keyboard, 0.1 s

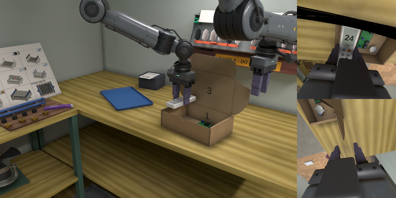R 387 316 929, -5 100 0, 72 3 69, 45. L 133 404 1069, 0 100 0, 69 0 -72, 44. Base. Camera 512, 0 35 94, 100 0 0

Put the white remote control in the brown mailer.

L> d3 f9 s2 x12
